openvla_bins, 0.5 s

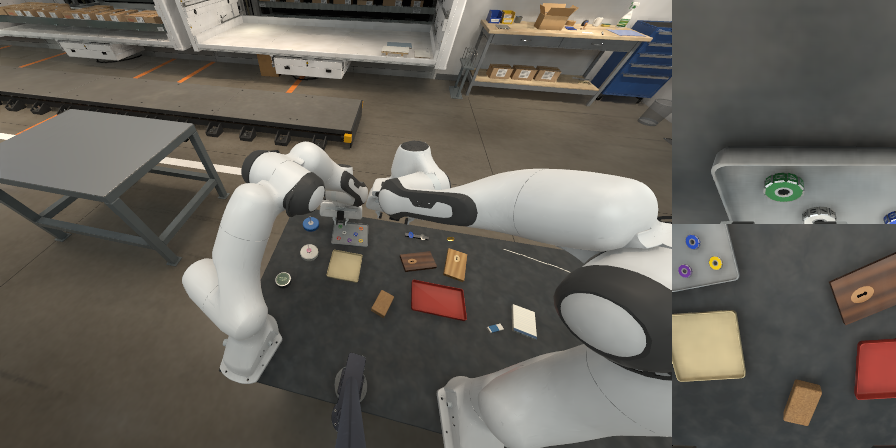R 200 -21 813, 0 64 77, 96 22 -18, 80. L 22 -8 1135, -4 84 54, 99 9 -7, 27. Camera 908, 0 -64 -77

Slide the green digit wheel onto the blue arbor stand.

128 128 128 128 128 128 255 128 137 139 128 128 128 85
